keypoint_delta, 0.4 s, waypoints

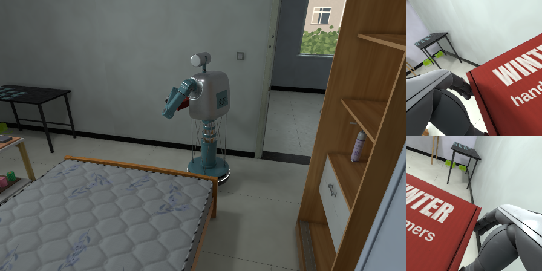R -166 887 2777, -22 94 -26, -77 0 64, 77, tips 12 2 125, 19 93 125, 4 95 126. L -315 889 2575, 16 96 25, 84 0 -54, 78, tips 12 -2 124, 19 -94 126, 4 -95 125. Base. Camera 1118, 1 44 90, 100 -1 0

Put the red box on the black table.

R499500500504499495495499498t503497499i502502500m500499500 L500499500504501499499499507t503502501i502499500m500500500 B602539504
